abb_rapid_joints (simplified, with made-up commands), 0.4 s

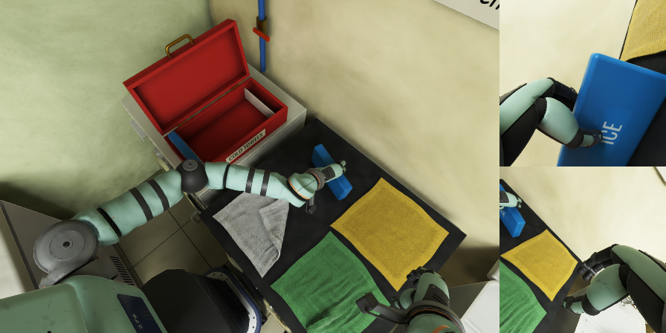R joints 105 83 -73 112 -123 91 -151, 508 -247 1164, 0 0 -100, 100 0 0, 38, tips 13 14 104, 18 65 105, 4 65 105. L joints 74 22 -65 63 22 -61 66, 715 35 933, 53 25 -81, -82 40 -41, 29, tips 13 -15 104, 18 -56 105, 3 -57 105. Torso joints 251. Base. Camera 322 -85 1693, 24 37 -90, 75 -66 -7
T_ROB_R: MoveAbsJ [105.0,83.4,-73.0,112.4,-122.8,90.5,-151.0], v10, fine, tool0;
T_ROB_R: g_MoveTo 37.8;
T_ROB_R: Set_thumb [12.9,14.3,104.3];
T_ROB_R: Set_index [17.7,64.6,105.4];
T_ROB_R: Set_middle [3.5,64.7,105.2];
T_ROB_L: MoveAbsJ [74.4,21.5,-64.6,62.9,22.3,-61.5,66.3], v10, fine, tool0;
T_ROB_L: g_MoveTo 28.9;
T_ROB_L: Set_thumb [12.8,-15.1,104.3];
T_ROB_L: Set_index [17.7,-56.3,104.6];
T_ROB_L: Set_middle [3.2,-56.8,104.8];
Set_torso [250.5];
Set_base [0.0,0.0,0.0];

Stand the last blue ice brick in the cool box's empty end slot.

T_ROB_R: MoveAbsJ [105.0,83.5,-72.9,112.7,-122.8,90.6,-150.9], v10, fine, tool0;
T_ROB_R: g_MoveTo 38.0;
T_ROB_R: Set_thumb [13.0,14.1,104.4];
T_ROB_R: Set_index [17.7,64.4,105.5];
T_ROB_R: Set_middle [3.5,64.9,105.2];
T_ROB_L: MoveAbsJ [75.8,23.5,-62.4,66.6,26.1,-64.9,64.2], v80, fine, tool0;
T_ROB_L: g_MoveTo 12.3;
T_ROB_L: Set_thumb [15.1,-42.3,96.4];
T_ROB_L: Set_index [16.7,-41.3,100.6];
T_ROB_L: Set_middle [4.2,-46.8,101.8];
